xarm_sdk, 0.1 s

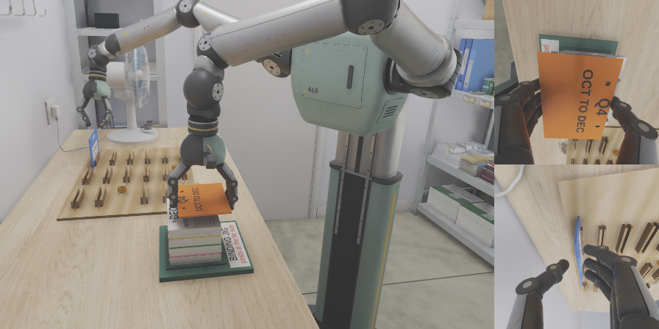R 498 -714 138, 26 24 -94, -83 54 -10, 22, tips 0 -21 145, 23 19 147, 0 19 146, -23 19 147. L 574 9 128, 1 -2 -100, 86 -52 1, 99, tips 0 60 145, 23 -56 147, 0 -56 147, -23 -56 147. Base. Camera 1026 614 485, -65 -68 -34, -73 68 3
right.set_servo_cartesian([498.4, -713.8, 137.9, -174.2, 20.0, -121.1])
right.set_gripper_position(151)
right.move_thumb(0.0, -20.9, 144.8)
right.move_index(23.0, 19.3, 146.6)
right.move_middle(0.0, 19.2, 146.3)
right.move_ring(-23.0, 19.2, 146.7)
left.set_servo_cartesian([573.6, 8.5, 128.4, 179.2, 0.6, 58.9])
left.set_gripper_position(664)
left.move_thumb(0.0, 59.8, 145.1)
left.move_index(23.0, -55.9, 146.6)
left.move_middle(0.0, -56.4, 146.9)
left.move_ring(-23.0, -56.3, 146.7)
base.move(0.0, 0.0, 0.0)

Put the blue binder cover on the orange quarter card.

right.set_servo_cartesian([498.1, -715.0, 111.6, -174.2, 20.0, -121.1])
right.set_gripper_position(152)
right.move_thumb(0.0, -21.5, 144.7)
right.move_index(23.0, 18.8, 146.4)
right.move_middle(0.0, 19.2, 146.2)
right.move_ring(-23.0, 19.2, 146.6)
left.set_servo_cartesian([587.7, -0.9, 126.3, 178.7, 0.2, 58.9])
left.set_gripper_position(565)
left.move_thumb(0.0, 48.9, 146.1)
left.move_index(23.0, -48.9, 147.4)
left.move_middle(0.0, -51.2, 147.6)
left.move_ring(-23.0, -49.9, 147.0)
base.move(0.0, 0.1, 0.0)
